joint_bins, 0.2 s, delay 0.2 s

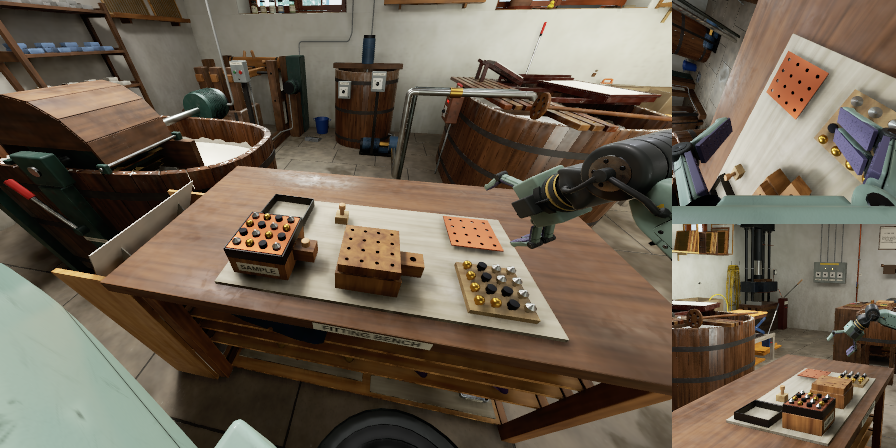R joints 77 102 -65 112 -82 69 80, 761 -77 187, 61 24 -76, -43 -70 -57, 120. Torso joints 607. Base. Camera 229 43 486, 66 39 -64, 51 -86 0

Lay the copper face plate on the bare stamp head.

135 114 121 137 107 113 162 255 129 128 128 128
